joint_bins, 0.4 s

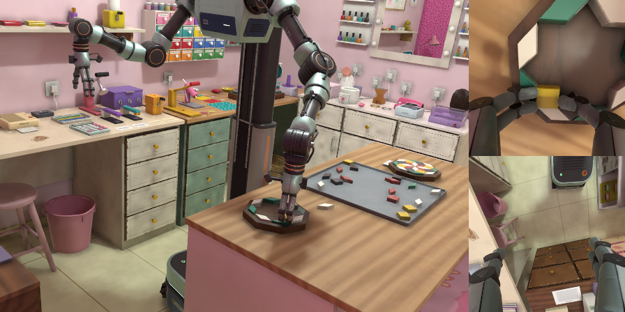R joints 29 7 85 7 -114 -91, 552 -282 242, 0 0 -100, 0 100 0, 126, tips 0 -75 146, 12 74 147, -12 74 147. L joints -8 50 55 59 -61 5, 295 640 30, 0 0 -100, -82 -57 0, 27, tips 0 24 130, 12 -20 131, -12 -20 131. Torso joints 931. Base. Camera 1198 1449 629, -61 -72 -33, -78 62 8

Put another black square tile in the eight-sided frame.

128 128 128 128 128 128 255 128 128 128 128 128 128 128 128 128 99 149 161 149 129 171 84 128 133 128 128 122 128 128 122 128 128 128 128 128
